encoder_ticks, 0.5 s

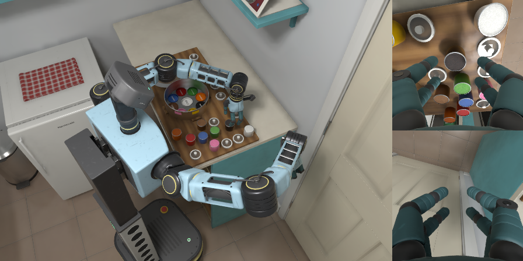R joints -35 122 21 101 -69 63 113, 482 -380 149, 10 0 -99, 0 100 0, 26, tips 19 -21 131, 19 21 131, -19 21 131, -19 -21 131. L joints 92 0 -100 57 -81 86 -58, 523 -22 104, -7 3 -100, -41 -91 0, 56, tips 19 36 131, 19 -36 131, -19 -36 131, -19 36 131. Torso joints 753. Base. Camera -180 -681 1337, 35 47 -81, 77 -64 -4
1647,3436,2289,3201,1258,2763,3337,26,19,-21,131,19,21,131,-19,21,131,-19,-21,131,3090,2047,905,2692,1131,3025,1387,56,19,36,131,19,-36,131,-19,-36,131,-19,36,131,753,0,0,2048

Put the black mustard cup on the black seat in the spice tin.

1646,3435,2289,3200,1259,2763,3335,26,19,-21,130,19,21,130,-19,21,130,-19,-21,130,3100,2117,902,2821,1127,3012,1443,57,19,36,131,19,-37,131,-19,-37,131,-19,37,131,753,0,0,2048
